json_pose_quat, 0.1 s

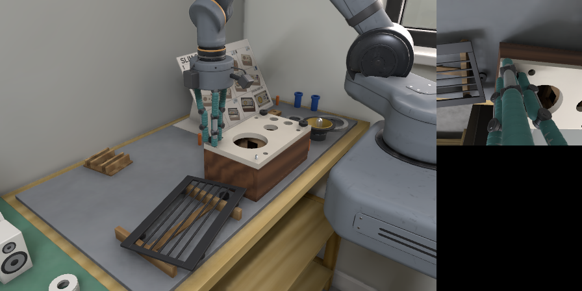R 515 -27 134, -1 0 -100, 77 -64 -1, 23. Base. Camera 20 584 524, 55 -70 -47, -79 -62 0
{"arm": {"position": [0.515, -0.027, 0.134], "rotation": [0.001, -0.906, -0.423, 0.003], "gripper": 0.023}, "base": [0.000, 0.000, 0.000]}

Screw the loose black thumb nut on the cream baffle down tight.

{"arm": {"position": [0.515, -0.026, 0.134], "rotation": [0.000, -0.983, -0.182, 0.005], "gripper": 0.019}}
